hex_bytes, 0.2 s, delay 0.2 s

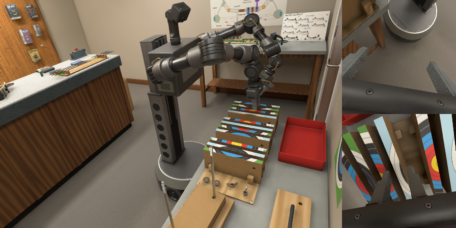R 372 600 1008, 11 99 2, -61 8 -79, 30. L 484 660 1316, -53 85 -3, -6 0 100, 110. Base. Camera 785, -7 50 86, 99 14 0

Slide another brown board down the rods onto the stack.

8566988F27D07CF79ABAF7FD803800800800800000800800800
